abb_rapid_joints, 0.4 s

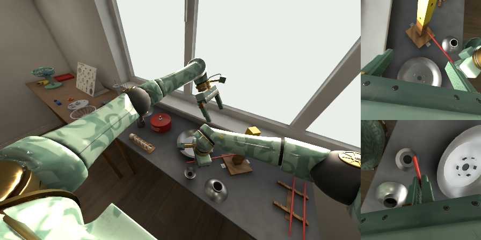R joints 89 -7 -108 75 -121 75 -64, 445 115 878, 11 12 -99, 77 61 16, 5. L joints 87 19 -65 48 136 -108 -41, 614 108 1055, -9 -55 -83, -98 21 -3, 110. Torso joints 349. Base. Camera 137 40 1395, 67 36 -65, 47 -88 0
T_ROB_R: MoveAbsJ [88.5,-6.7,-108.2,75.1,-120.6,75.4,-63.7], vmax, fine, tool0;
T_ROB_R: g_MoveTo 5.3;
T_ROB_L: MoveAbsJ [87.0,19.2,-65.5,47.8,136.2,-108.3,-40.6], vmax, fine, tool0;
T_ROB_L: g_MoveTo 110.0;
Set_torso [348.9];
Set_base [0.0,0.0,0.0];

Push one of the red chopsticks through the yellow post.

T_ROB_R: MoveAbsJ [89.2,-1.4,-108.2,75.4,-118.7,74.1,-68.6], vmax, fine, tool0;
T_ROB_R: g_MoveTo 0.0;
